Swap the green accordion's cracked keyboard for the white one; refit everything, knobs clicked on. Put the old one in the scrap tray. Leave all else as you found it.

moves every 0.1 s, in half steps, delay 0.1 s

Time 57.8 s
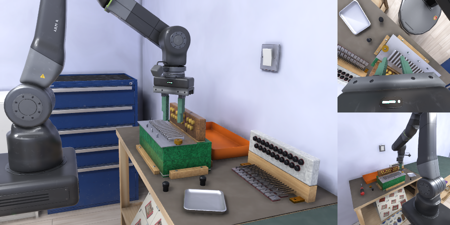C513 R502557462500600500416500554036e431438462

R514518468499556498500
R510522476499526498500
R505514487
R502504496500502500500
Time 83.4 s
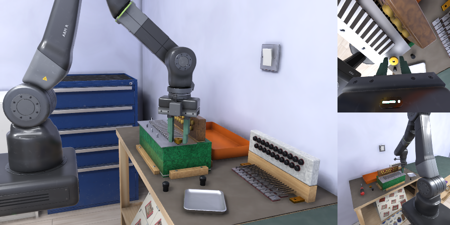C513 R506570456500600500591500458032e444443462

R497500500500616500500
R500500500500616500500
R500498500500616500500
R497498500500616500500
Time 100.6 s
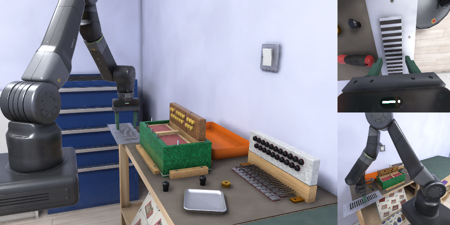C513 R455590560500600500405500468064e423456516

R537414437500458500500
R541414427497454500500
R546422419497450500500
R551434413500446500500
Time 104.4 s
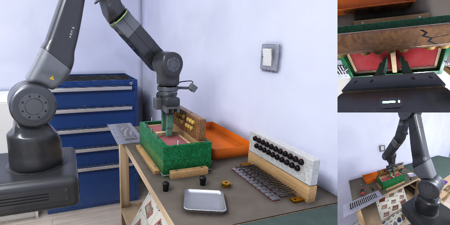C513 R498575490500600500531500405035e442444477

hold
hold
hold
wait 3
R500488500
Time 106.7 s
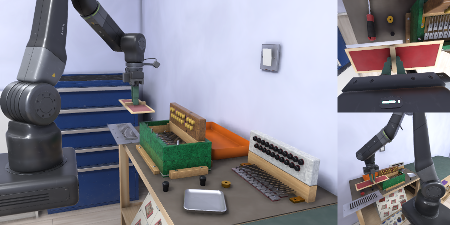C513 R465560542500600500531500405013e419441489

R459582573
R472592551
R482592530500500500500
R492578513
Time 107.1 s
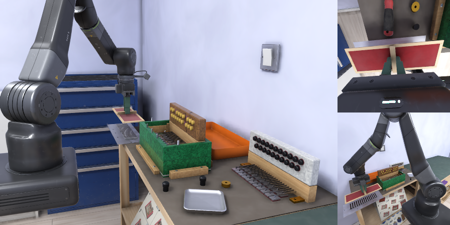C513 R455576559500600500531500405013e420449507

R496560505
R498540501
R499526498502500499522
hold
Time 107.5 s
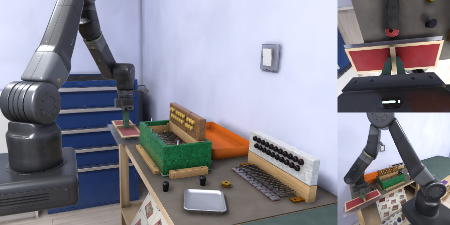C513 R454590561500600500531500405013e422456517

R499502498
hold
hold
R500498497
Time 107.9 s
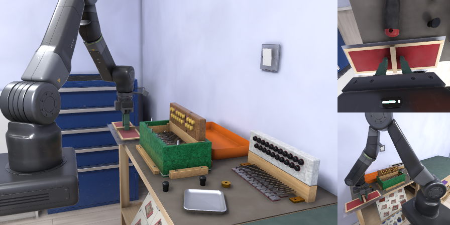C513 R454592561501600500531500405035e423457518

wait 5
R500498497
hold
hold
hold
R504474499
R507452500500494500511
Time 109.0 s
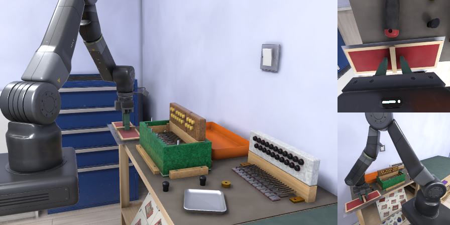C513 R454591561501600500531500405035e423457518

R512460499497466495500
R514478500492436489500
R518488502490420485500
R521490502488416484500
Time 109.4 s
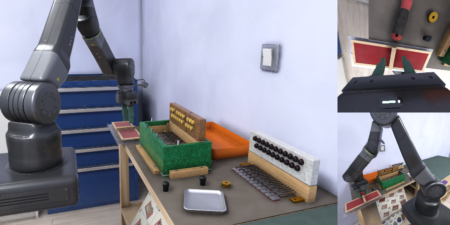C513 R457584561507600497561494421046e421454514

R524490503490416483500
R524492503490416483500
R523492505490416483500
R523492505488416484500
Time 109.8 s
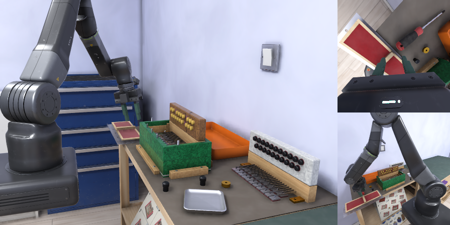C513 R463582562521598498594479474046e420453514

R523492505487416485500
R525492504481418484500
R524492503475420481500
R524492503469422480500
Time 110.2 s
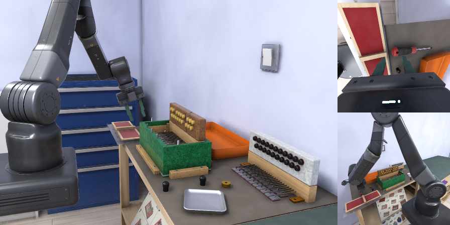C513 R468581564532595503587469538046e420453513

R524492503466424480500
R524492503466424480500
R522492504466424480500
R522494504465424478500
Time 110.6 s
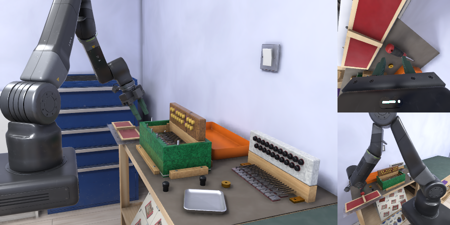C513 R473579565545589503545475586046e420454515

R520496503465424478500
R517496503469428480500
R515504504478448486500
R514512502487470492500
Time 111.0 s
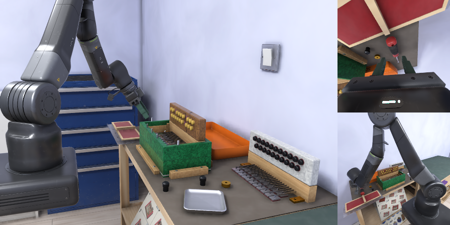C513 R477579566556583509490496599046e422455515

R508510501
R503502498500498500500
hold
hold
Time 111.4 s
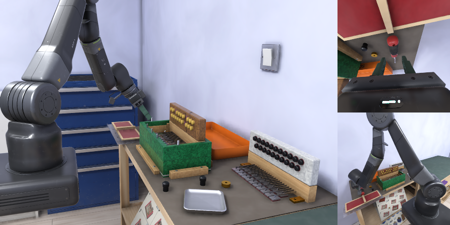C513 R479580567556582511481500598046e424456517

hold
hold
R499498498
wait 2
R499516498
R498534501
R498542501
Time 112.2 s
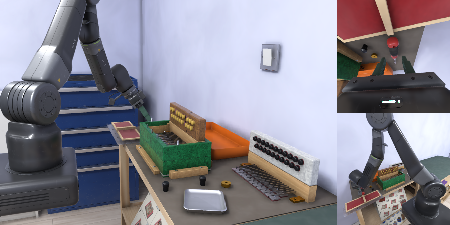C513 R479583567556582511481500598046e425457517

R497542500500502500500
R499540498
R499536498
R500520497
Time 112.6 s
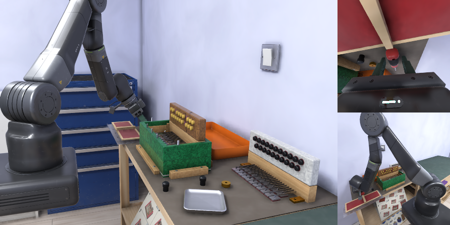C513 R478592568557582510482500598046e428463524

hold
hold
R499498498500500500460
R499500498500500500460
R499500498500500500460
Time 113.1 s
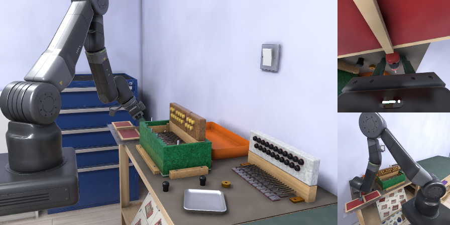C513 R479594568556582510482500598046e429465525

hold
R499498498502498499467
hold
hold
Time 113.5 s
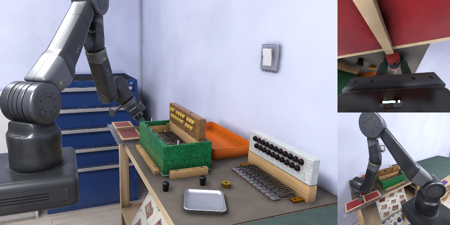C513 R478594568557582510482500598032e430465525

hold
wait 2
R499476498
R500454497500502503500
R501442494503504515500
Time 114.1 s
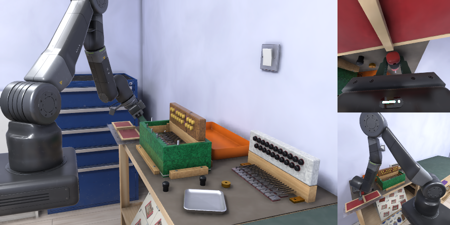C513 R479593568557582511481500598032e429464524

R498440494508506526500
R498438494510508532500
R498438494510508535500
R498440494508508536500
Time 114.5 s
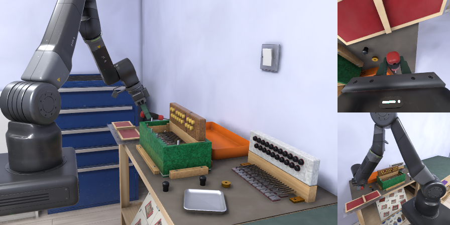C513 R479578567539591514487491599032e425454513

R495440493508508536500
R495436493511510544500
R496426491516512557500
R498418490518514568500
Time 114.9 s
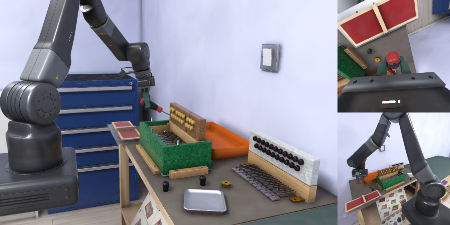C513 R478565566510598519499481598032e425448502

R502426486513516577500
R509442479504514583500
R515464472501512585500
R515482470498510584500
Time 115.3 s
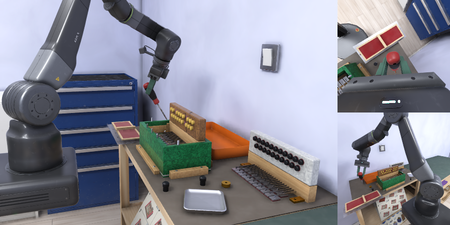C513 R479550563458587528522480595032e438449497

R515494472494508578500
R513502476492506565500
R507518483494502536500
R502530489
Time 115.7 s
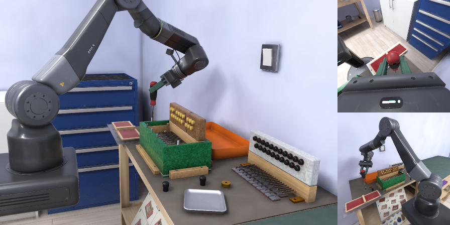C513 R482549559424559528533497594032e459463501

R498520494
hold
hold
hold
R499508498
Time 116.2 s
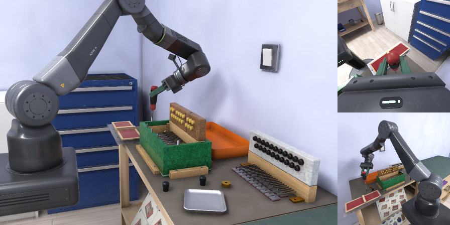C513 R483553557421555528533500594032e462466502

R499518498498500497500
R500516497497500492500
R500512497496500488500
R502514496491502477500
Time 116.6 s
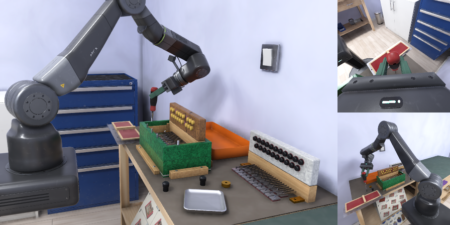C513 R482555557422556527533500594032e463466503

R503516498487502468500
R503516498488500462500
R504516499487500460500
R502514499487502460500
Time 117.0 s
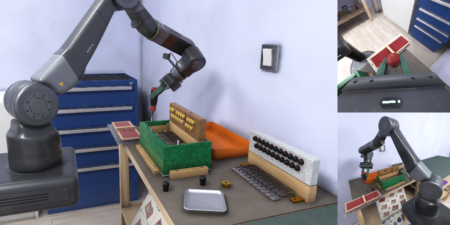C513 R483555557431568524533500594032e457462502

R504516499487502460500
R504516499487500460500
R506514498487500460500
R505514497485502462500
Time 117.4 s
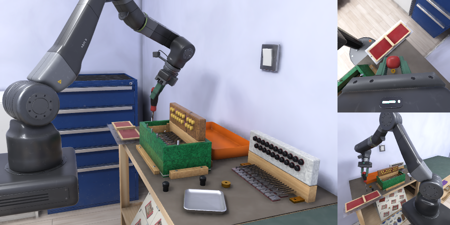C513 R484556557453587516533500594032e447456501

R505514497485500462500
R505514497487500460500
R505514497485500462500
R505512497487500468500
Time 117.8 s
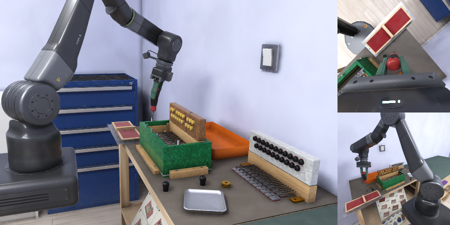C513 R485556557476597509533500594032e438451500

R505512497492500474500
hold
hold
hold
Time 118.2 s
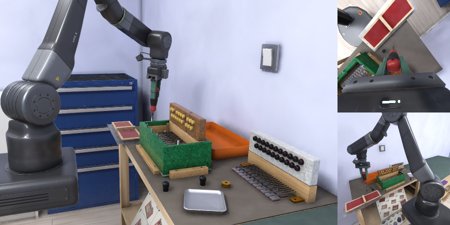C513 R485556557491599504533499594031e434449500

R504494495496500491500
R504476495494500487500
R500462497496500488500
R500460497498500490500
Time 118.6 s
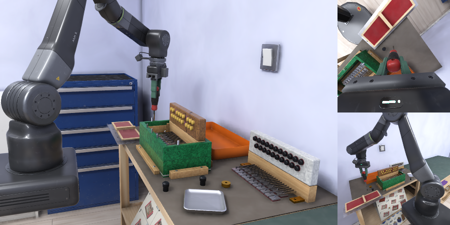C513 R486555556496600501533500594031e432448499

R499474496
hold
hold
R500490493500524500500
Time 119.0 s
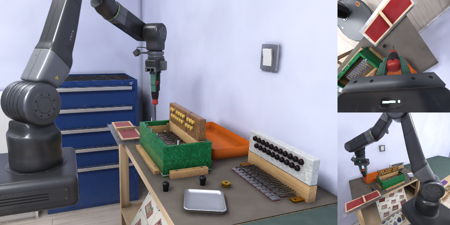C513 R486549556500600500533500594031e429446497

R501478487500548500500
R503468483500568500500
R504466478500582500500
R504466478500588500500
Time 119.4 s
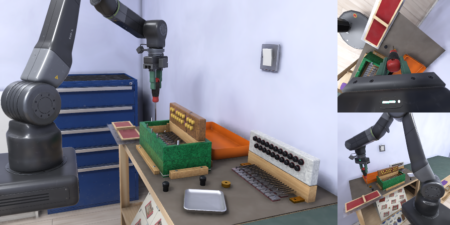C513 R487545554500600500562500579031e428445495

R504468478500590500500
R504470478500592500500
R504472478500592500500
R502472479500590500500
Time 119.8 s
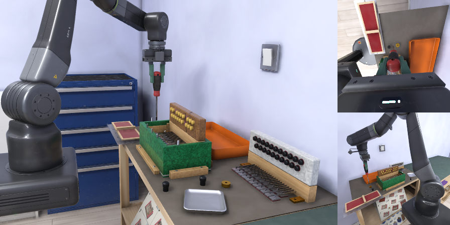C513 R488539550500600500598500522031e427443490

R503474480500590500500
R505476477500590500500
R506476474500590500500
R505476472500590500500
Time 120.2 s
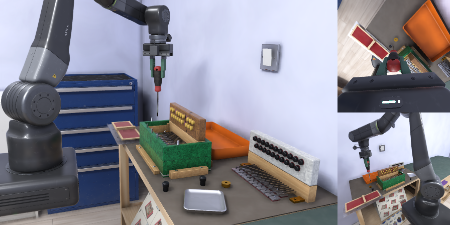C513 R489533546500600500589500455031e425441487

R504480470500590500500
R506486471502590499500
R506492471502590499500
R505496472500590500500
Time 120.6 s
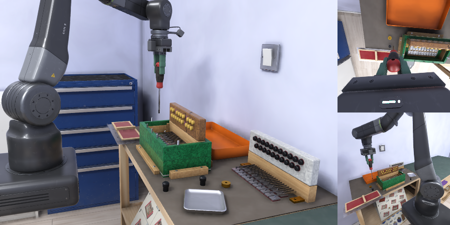C513 R490529540500600500547500412031e424440482

R504498475500590500500
R504498475500590500500
R504498475500592500500
R504498475500592500500
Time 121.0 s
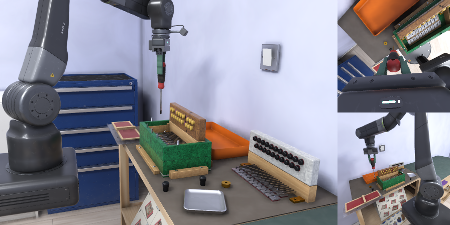C513 R492529534500600500472500404031e424439480

R506500474500590500500
R506498474502590499500
R505498472502590499500
R504498470500590500500
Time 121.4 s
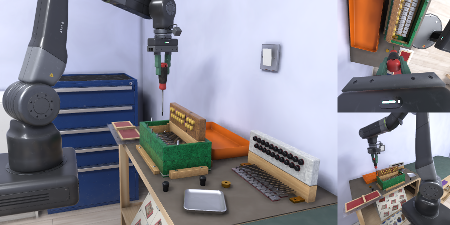C513 R494529529500600500417500444031e423438477

R505500472500590500500
R505502477500590500500
R505506479500588500500
R503512480500578500500
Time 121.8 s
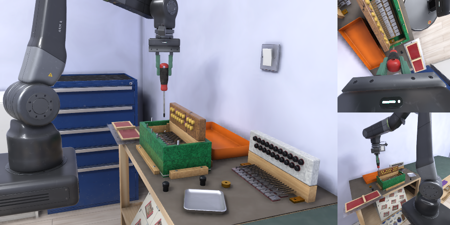C513 R495529523500600500400500510031e423438475

R502520482500562500500
R501532487500536500500
R501538492
R499526496
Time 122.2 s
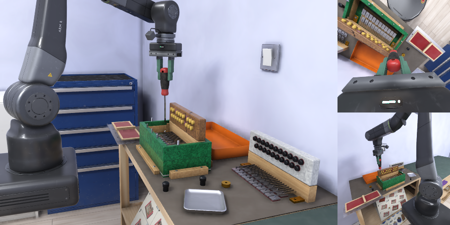C513 R496534520500600500415500553031e424438475

hold
hold
hold
hold
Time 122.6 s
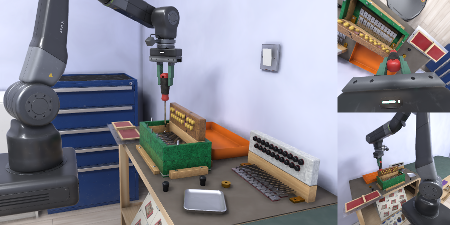C513 R496538520500600500415500553031e425438476

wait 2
R499508498
R498516497
R499516498
R499512498
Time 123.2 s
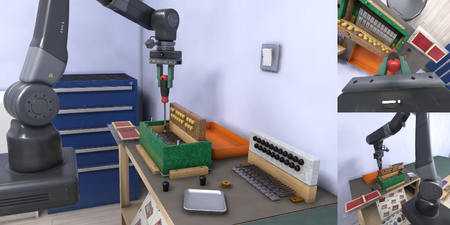C513 R496540519500600500415500553031e425439476

R497514500
R497512500
R499508498
hold
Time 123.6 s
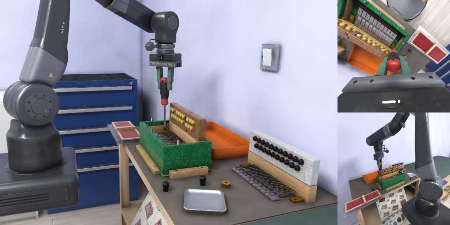C513 R496542520500600500415500553031e426439477

hold
hold
R499508498500454500500
R499508498500408500500
R499508498500392500500
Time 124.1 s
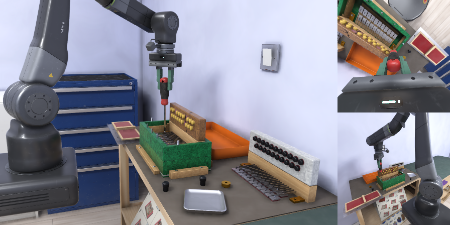C513 R496542519500600500413500549031e426439477

R499508498500390500500
R499508498500388500500
R499508498500388500500
R499506498500390500500
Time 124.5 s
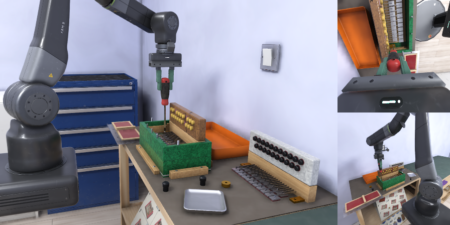C513 R496542519500600500404500471031e426439477

R499506498500390500500
R498506497500388500500
R502506496501388502500
R502506496501390502500
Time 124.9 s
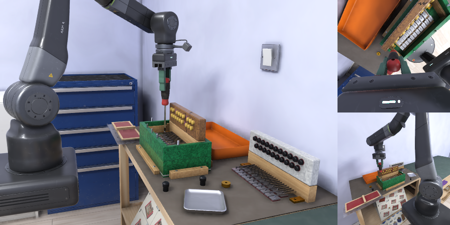C513 R496542519501600500468500405031e426439477

R499506498500390500500
R497506500499388498500
R500506500498396501500
R500506500498436501500
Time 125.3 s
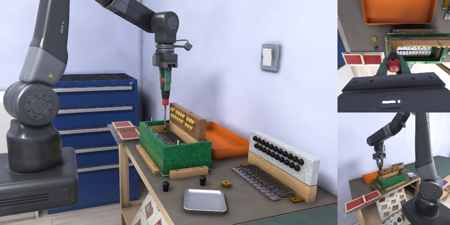C513 R496542519501600500549500413031e426439477

R498506497500478500500
hold
hold
hold
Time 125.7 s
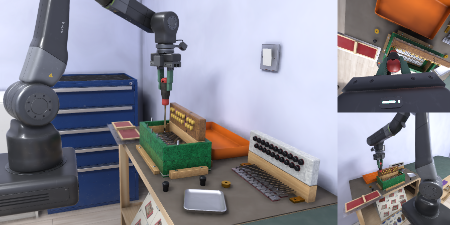C513 R496542519501600501571500430031e426439477

hold
hold
R500506500498454501500
R500506500498410501500
R500506500498396501500
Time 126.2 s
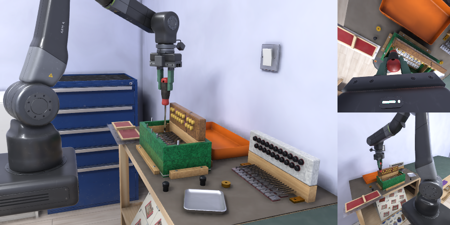C513 R496542519501600500580500441031e426439477

R499506498500394500500
R499506498500392500500
R499506498500392500500
R500506497500394500500
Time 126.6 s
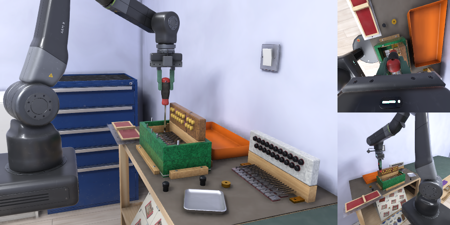C513 R496542519500600501597500526031e427439477

R500506497500394500500
R497506500499394498500
R497506500499394498500
R497506500499392498500
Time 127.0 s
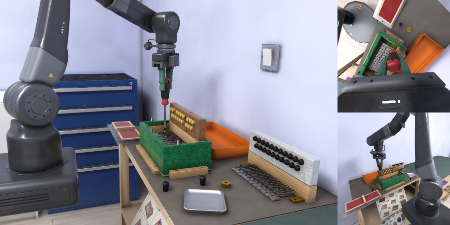C513 R496542519500600501548499588031e427439477

R497506500499392498500
R497506500499394498500
R500506497500400500500
R499506498500438500500
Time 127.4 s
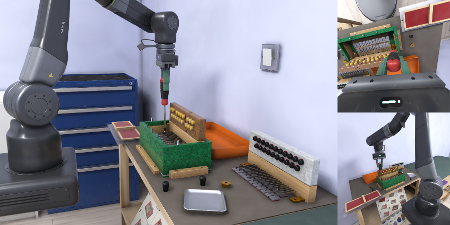C513 R496542520500600500471500596031e426439477

R500506497500478500500
hold
hold
R499496498
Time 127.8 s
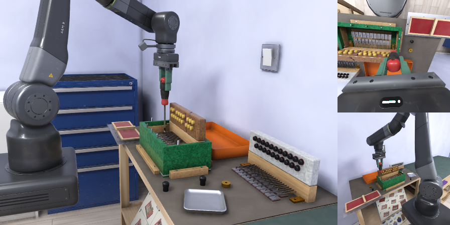C513 R496542519500600501453499588031e427439477

R497488500499508498500
R497486500499544498500
R500492500500584500500
R500498500500602500500
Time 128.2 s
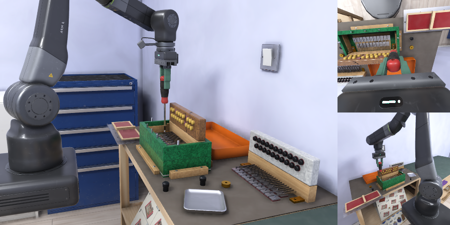C513 R496540520501600500475500597031e426439476

R500500500500604500500
R499498498500604500500
R500498497500604500500
R500498497500606500500
